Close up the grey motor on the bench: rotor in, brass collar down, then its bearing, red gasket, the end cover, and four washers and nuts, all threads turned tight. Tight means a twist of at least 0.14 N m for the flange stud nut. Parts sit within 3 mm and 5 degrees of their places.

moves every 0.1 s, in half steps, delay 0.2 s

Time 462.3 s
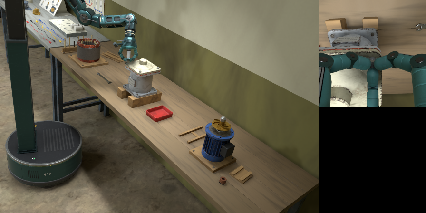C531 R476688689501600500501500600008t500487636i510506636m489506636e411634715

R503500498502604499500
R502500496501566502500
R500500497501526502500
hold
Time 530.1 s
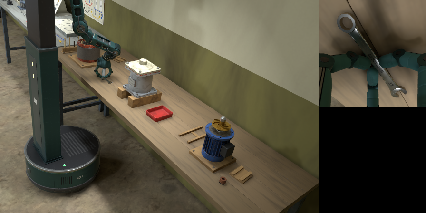C531 R433746740496600497594503465013t500488637i517510635m490506637e399654720

Rt500505500m505497500
Rt500505500
Rt500503497i496497498m505497496
hold
Rt500504497i494497498m506497496
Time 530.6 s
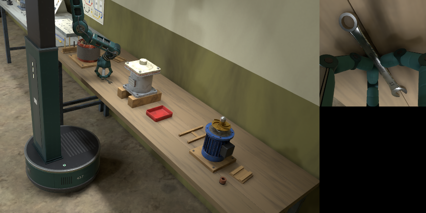C531 R433746739496600497594503465009t500492637i519511636m493504638e399654720

Rm506497496
hold
hold
R501498502
R501492502
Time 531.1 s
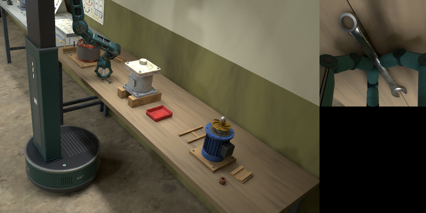C531 R433746740496600497594503465009t500492637i518511636m493504637e399654720

R501484502
R500476500502500499500
R500466500504500495500i495497497
R497460500504500495500
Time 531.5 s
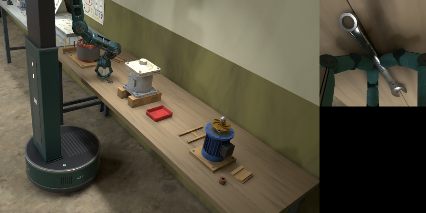C531 R433745740496600497594503465008t500492637i518510637m493504637e398654720

R497464500505500496500
R500476500503500498500
R500488500
hold
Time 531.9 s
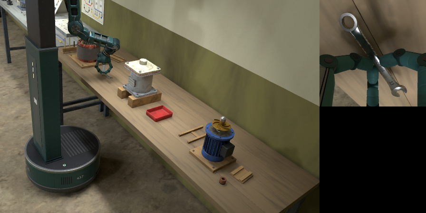C531 R433737740499600500594501465008t500492637i518510637m493504637e391654718

hold
hold
R511492501500504497500
R524482505501506492500
